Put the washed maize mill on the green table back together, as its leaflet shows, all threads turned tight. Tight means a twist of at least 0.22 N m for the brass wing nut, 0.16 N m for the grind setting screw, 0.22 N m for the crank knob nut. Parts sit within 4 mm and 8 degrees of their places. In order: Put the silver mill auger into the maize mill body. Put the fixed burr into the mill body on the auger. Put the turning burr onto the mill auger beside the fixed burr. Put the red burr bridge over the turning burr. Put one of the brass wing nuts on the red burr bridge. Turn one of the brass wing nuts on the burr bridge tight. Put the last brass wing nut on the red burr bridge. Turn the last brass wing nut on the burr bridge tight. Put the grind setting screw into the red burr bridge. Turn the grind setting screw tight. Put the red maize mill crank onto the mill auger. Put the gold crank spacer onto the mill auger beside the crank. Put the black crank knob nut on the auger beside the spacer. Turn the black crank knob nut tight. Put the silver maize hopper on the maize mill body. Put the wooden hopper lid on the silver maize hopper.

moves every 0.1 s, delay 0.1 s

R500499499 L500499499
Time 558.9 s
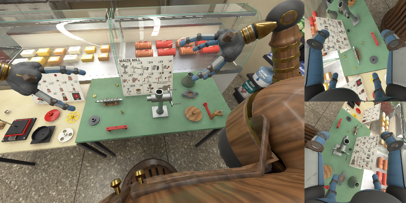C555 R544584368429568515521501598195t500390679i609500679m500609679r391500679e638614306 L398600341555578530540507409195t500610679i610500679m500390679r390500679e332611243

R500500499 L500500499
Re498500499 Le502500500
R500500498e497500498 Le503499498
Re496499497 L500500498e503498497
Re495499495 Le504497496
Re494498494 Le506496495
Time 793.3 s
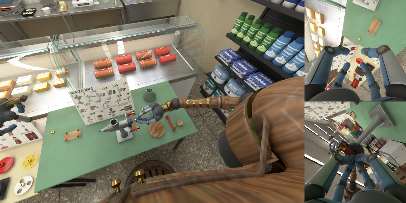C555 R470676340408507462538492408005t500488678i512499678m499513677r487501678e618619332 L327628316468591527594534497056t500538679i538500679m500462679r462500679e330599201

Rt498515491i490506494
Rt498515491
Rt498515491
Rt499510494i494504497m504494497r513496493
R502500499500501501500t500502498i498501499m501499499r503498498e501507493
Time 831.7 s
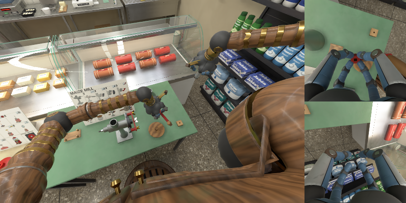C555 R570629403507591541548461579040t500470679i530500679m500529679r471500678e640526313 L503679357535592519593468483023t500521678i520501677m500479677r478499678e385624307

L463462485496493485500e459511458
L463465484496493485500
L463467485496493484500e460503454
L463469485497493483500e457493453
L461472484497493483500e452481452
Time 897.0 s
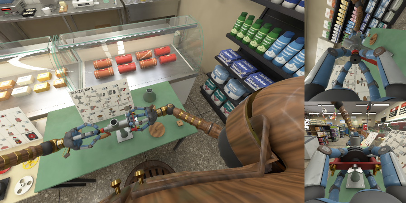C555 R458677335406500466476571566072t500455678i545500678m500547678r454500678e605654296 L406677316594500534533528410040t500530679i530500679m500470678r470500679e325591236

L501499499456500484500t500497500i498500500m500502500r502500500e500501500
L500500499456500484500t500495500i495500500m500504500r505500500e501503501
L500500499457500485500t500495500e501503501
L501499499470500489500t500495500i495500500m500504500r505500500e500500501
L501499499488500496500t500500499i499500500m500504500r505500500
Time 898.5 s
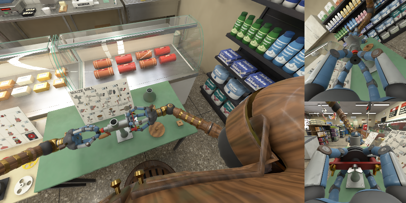C555 R458676335406500466476571566072t500455678i545500678m500547678r454500678e605654296 L406677316594500533533497406028t500523678i524499678m499476678r476500678e326597226

L500499499552500518500
L501499499552499518500
L501499499552499518500i480502489m502519489r521499488
L500499500552500519500
L500499500552500519500e523533478
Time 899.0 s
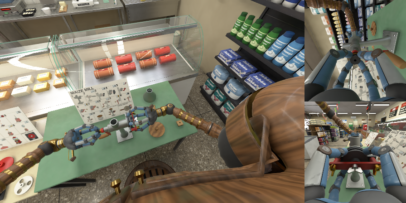C555 R458676335406500466476571566072t500455678i545500678m500547678r454500678e605654296 L406677316594500534517586453028t500523678i524499678m499476678r476500678e334614209

L501499499552500518500
L501499499552500518500
L500499499552500518500
L501499499552500518500e530532489
L501499499552500518500
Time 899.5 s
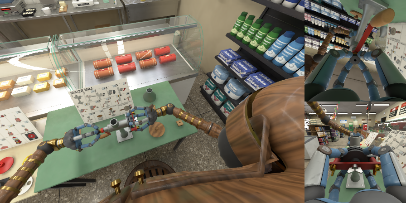C555 R458676335406500466476571566072t500455678i545500678m500547678r454500678e605654296 L406677317594500534482586549028t500523678i524499678m499476677r476500678e348631199

L501499499552500518500i480503489m503519490r521498488
L501499499551500518500e530528498
Rt499520492i474500491r528500489 L501499499550500518500
L501499499550501517500
L501500499550501517500e528522505
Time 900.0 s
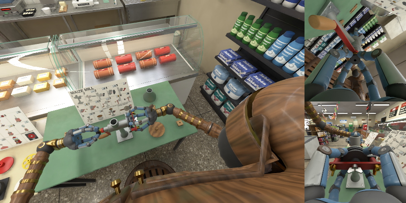C555 R458676336406500466476571566072t500455678i545500678m500547678r454500678e605654296 L406677317594500534466498594028t500523678i524500678m500476678r476500678e365647196

L501500499549500517500
L501499499547500517500
L501499499545501516500
L500500499544501516500e509507505
L501500499543500515500e501501502
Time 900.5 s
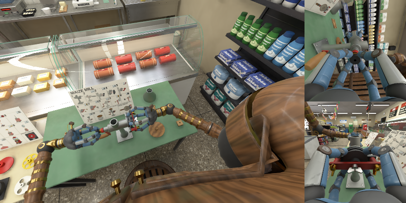C555 R458676336406500466476571566072t500455678i545500678m500547678r454500678e604654296 L406677317594500534481416551028t500523678i524500678m500476678r476499678e378657198

L501500499543500515500e499500501
L500500499543500516500e499500502
L500500499543500516500e498500502
L500500499544500516500e498499502
L500500499544501516500e498500502
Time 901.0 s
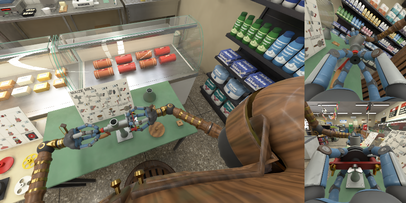C555 R458676336406500466476571566072t500455678i545500678m500547678r454500678e604654297 L406677317594500534510405471028t500523678i524500678m500476678r476499678e379658198

L500500499543501515500e498500502
L500500500543500515500e499500501
L500499499532500511500e499499501
L500499499514500505500
hold
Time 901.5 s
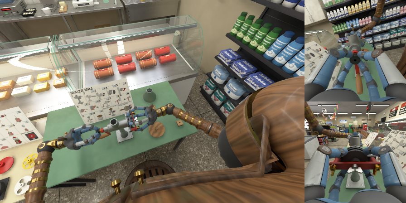C555 R458676336406500466476571566072t500455678i545500678m500547678r454500678e604654297 L406677317594500534529451418028t500523678i524500678m500476678r476499678e379658198

hold
Lt500490495i485501493m501514494r515500493
Lt500497498i496500498m500504498r504500498
Lt500501500i501500500m500499500r499500500
Lt500501500i501500500
Lt500501500i501500500m500498500r499500500
Lt500502499i502500499r498500499
Lt500503499i503500499m500497499r497500499
hold
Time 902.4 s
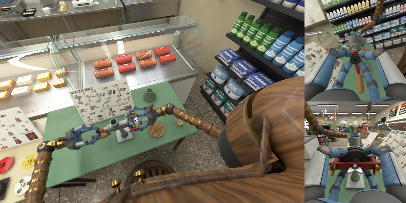C555 R458676336406500466476571566072t500455678i545500678m500547678r454500678e604654296 L406677317594500534529451418034t500527678i527500678m500473678r473500678e379658198

Lt500502500m500499500
Lt500502501i502500501m500499501r499500501
L501500499495500499500r499500501
L501500499477500492500m500499501
L500499499460500486500
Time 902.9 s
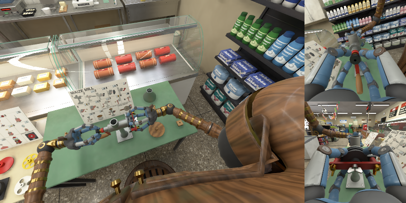C555 R458676336406500466476571566072t500455678i545500678m500547678r454500678e604654296 L406677317594500534528444422040t500530679i530500679m500470678r470500679e378657198

L500500499453500483500
L500500499451499483500
L500500499450499483500
L500499498450500482500
L500499499450500482500
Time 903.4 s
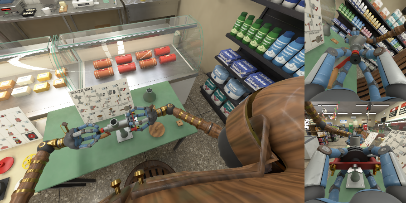C555 R458676336406500466476571566072t500455678i545500678m500547678r454500678e604654296 L406677317594500533500400500041t500530679i530500679m500470679r470500679e364647196

L500500499449499482500
Rt499520492i475500491r529501489 L500500499449499482500
L500499498450500482500
L500499499450500482500
L500499499449499482500
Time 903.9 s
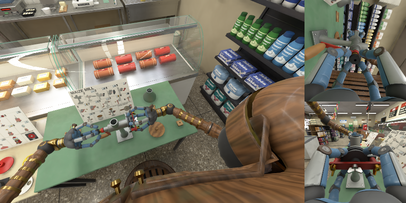C555 R458676336406500466476571566072t500455678i545500678m500547678r454500678e605654296 L406677317594500533471450582041t500530679i530500679m500470679r470500679e348632199

L501499499449500483500
L501499499450500483500
L500500499450500482500
L500500499450500482500
L501499499449500482500
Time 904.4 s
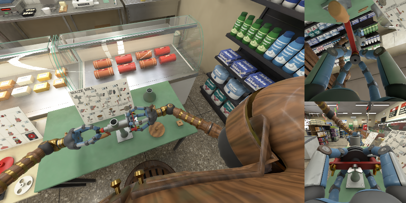C555 R458676336406500466476571566072t500455678i545500678m500547678r454500678e605654296 L406677317594500534471550581041t500530679i530500679m500470679r470500679e335615209

L501499499449500482500
L501499499450500482500
L500499499450500483500
L501499499450501483500e490471537
L501500499450500482500
